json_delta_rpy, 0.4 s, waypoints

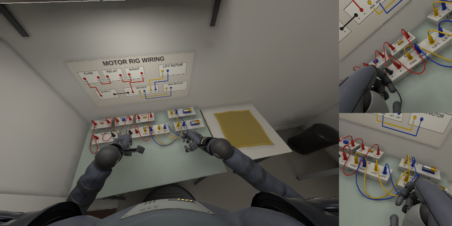R 364 -90 104, -6 41 -91, 99 13 -1, 8, tips 17 31 106, 18 64 108, 6 43 74, -10 40 66, -22 39 60. L 357 189 103, 0 -2 -100, -99 -13 0, 8, tips 17 -30 107, 18 -64 108, 6 -43 74, -10 -40 66, -21 -39 60. Base. Camera 124 -4 677, 63 -2 -78, -4 -100 0

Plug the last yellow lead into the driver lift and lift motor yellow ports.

{"right": {"position": {"x": -5.4, "y": -1.8, "z": -1.1}, "rotation": {"roll": 0.2, "pitch": 0.1, "yaw": 0.2}, "grip": 0.09, "thumb": {"thumb_x": 0.1, "thumb_y": -0.5, "thumb_z": -0.1}, "index": {"index_x": 0.0, "index_y": 0.1, "index_z": 0.6}, "middle": {"middle_x": 0.0, "middle_y": 0.2, "middle_z": 0.1}, "ring": {"ring_x": 0.0, "ring_y": -0.1, "ring_z": 0.4}, "little": {"little_x": 0.2, "little_y": 0.1, "little_z": -0.6}}, "left": {"position": {"x": -2.7, "y": 2.5, "z": -1.9}, "rotation": {"roll": 0.5, "pitch": 0.2, "yaw": 0.0}, "grip": 0.09, "thumb": {"thumb_x": 0.2, "thumb_y": 0.6, "thumb_z": -0.6}, "index": {"index_x": 0.5, "index_y": -0.2, "index_z": -0.3}, "middle": {"middle_x": -0.4, "middle_y": -0.1, "middle_z": -0.4}, "ring": {"ring_x": -0.1, "ring_y": 0.0, "ring_z": -0.1}, "little": {"little_x": 0.4, "little_y": 0.0, "little_z": 0.2}}}
